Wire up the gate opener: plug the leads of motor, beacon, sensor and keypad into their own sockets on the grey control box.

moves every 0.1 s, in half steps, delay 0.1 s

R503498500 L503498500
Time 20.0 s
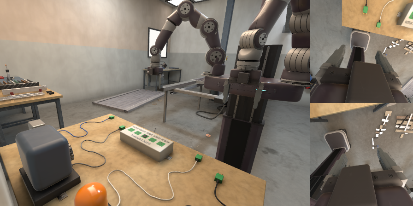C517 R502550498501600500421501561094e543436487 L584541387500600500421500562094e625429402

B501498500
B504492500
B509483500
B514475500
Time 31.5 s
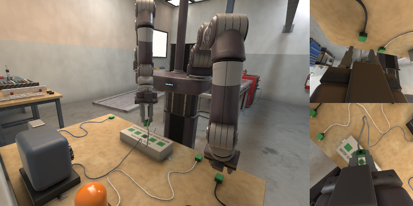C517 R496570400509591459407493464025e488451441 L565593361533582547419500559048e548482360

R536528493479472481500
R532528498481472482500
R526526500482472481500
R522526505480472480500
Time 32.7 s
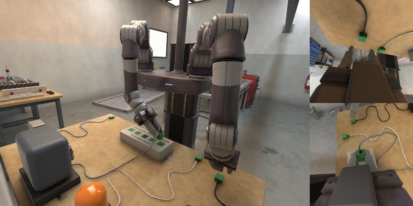C517 R510584398561562451437500422025e474479429 L565593361533582547419500558048e548482360

hold
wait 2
R502500504
R503504505498498499500
R505512507
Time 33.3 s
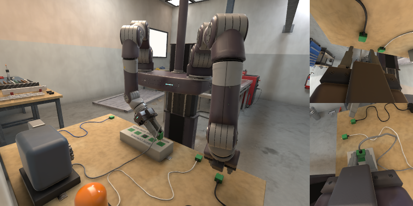C517 R510584398561562450436500423025e474479429 L565593361533582547419500558048e548482360

R505518507501496498500
R503516505
R502514504
R500510503
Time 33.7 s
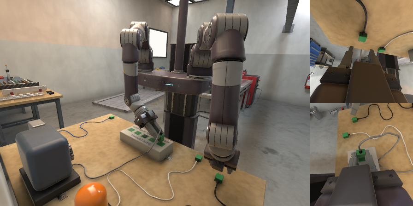C517 R511587399563561452438501421025e474483428 L565593361533582547419500558048e548482360

R500508503
R499506502
R499506502
hold
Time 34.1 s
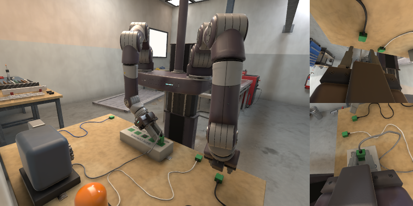C517 R511589399563561452438501421025e474485428 L565593361533582547419500558048e548482360

hold
R499510502
R499518502
R500522500
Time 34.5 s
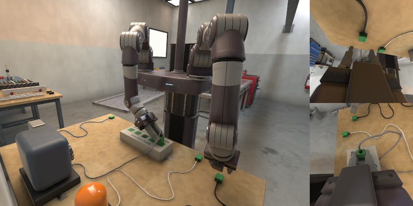C517 R511590399563560451438501421025e474486428 L565593361533582547419500558048e548482360

R500524500
R500520500502500504500
hold
R500510500
